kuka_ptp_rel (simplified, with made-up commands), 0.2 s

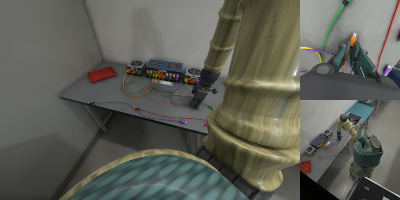R joints 158 8 -43 139 27 -22 73, 377 -500 24, 0 1 -100, -63 77 1, 12. Torso joints 478. Base. Head -27 46. Camera 122 -37 527, 62 -31 -72, -45 -89 0

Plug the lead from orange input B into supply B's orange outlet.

PTP_REL {A1 0.67, A2 -1.52, A3 -0.64, A4 -0.43, A5 -0.27, A6 -2.13, A7 0.29}
GRIP(0.0)
